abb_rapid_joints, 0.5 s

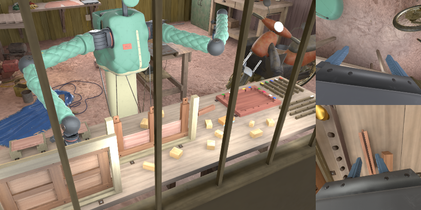R joints 96 66 -113 81 86 -75 -75, 803 -680 68, 0 -16 -99, -100 -1 0, 40. L joints 87 15 79 124 86 101 41, 247 766 284, 0 0 -100, 0 100 0, 110. Torso joints 660. Base. Camera 1906 -812 1038, -73 43 -54, 51 86 0
T_ROB_R: MoveAbsJ [95.9,66.3,-112.7,81.2,86.0,-75.2,-74.6], vmax, fine, tool0;
T_ROB_R: g_MoveTo 40.5;
T_ROB_L: MoveAbsJ [87.5,15.2,78.9,123.8,85.7,101.4,40.9], vmax, fine, tool0;
T_ROB_L: g_MoveTo 110.0;
Set_torso [659.9];
Set_base [0.0,0.0,0.0];

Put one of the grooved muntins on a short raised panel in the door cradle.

T_ROB_R: MoveAbsJ [95.2,66.0,-112.6,80.9,85.9,-74.6,-74.6], vmax, fine, tool0;
Set_base [0.1,0.0,0.0];
